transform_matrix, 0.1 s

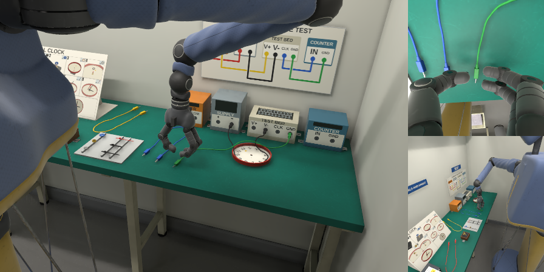R 494 -340 42, -5 1 -100, -25 -97 0, 24, tips 0 -24 159, 15 23 160, -15 23 160. Base. Camera -487 -603 660, 87 15 -47, 19 -98 4
matrix: 0.967 -0.251 -0.055 0.494 -0.250 -0.968 0.012 -0.340 -0.056 0.002 -0.998 0.042; gripper: 0.024; thumb: 0.000 -0.024 0.159; index: 0.015 0.023 0.160; middle: -0.015 0.023 0.160
base: 0.000 0.000 0.000

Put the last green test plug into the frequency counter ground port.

matrix: 0.968 -0.245 -0.046 0.493 -0.244 -0.970 0.019 -0.342 -0.049 -0.008 -0.999 0.018; gripper: 0.023; index: 0.015 0.022 0.160; middle: -0.015 0.022 0.160
